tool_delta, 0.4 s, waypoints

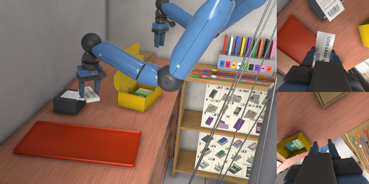R 138 502 1703, -1 100 0, 64 1 77, 35. L -177 557 1160, -9 98 15, 89 1 46, 52. Base. Camera 725, 2 43 90, 100 -4 0

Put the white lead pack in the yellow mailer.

R500500500 L507647516509499446499 B500500500
